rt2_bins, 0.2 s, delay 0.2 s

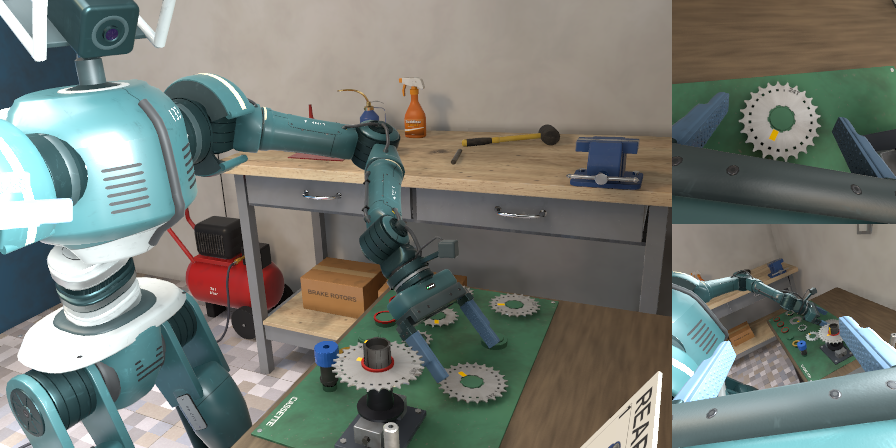R 266 -289 389, 32 93 -19, 94 -34 -6, 110. L 557 113 50, 69 -25 -68, -34 -94 -1, 110. Base. Camera 792 -633 536, -47 82 -33, 88 48 -7

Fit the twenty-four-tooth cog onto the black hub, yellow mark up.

0 128 128 128 128 128 128 0 132 126 121 128 128 128 0 128 128 128
